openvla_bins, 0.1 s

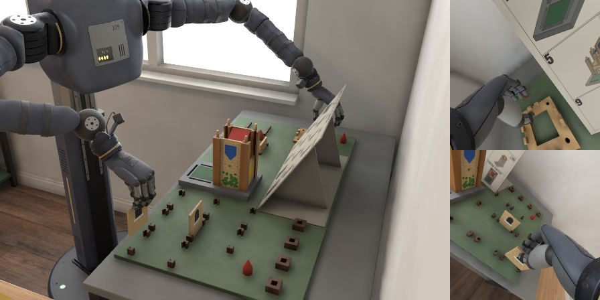R -208 122 1116, -2 88 48, 96 14 -23, 1, tips 15 40 124, 20 58 125, 4 55 125, -13 51 122, -28 53 109. L 364 -94 1633, 0 88 47, -93 -17 32, 40, tips 15 -19 124, 21 -74 125, 4 -75 125, -12 -75 122, -27 -77 109. Base. Camera 784, 2 -88 -48

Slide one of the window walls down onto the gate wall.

136 114 133 128 128 125 0 128 128 128 128 127 128 128 128 128 128 128 128 128 128 128 128 128 128 128 128 128 106 128 128 128 128 128 128 128 128 128 128 128 128 128 128 128 128 128 128
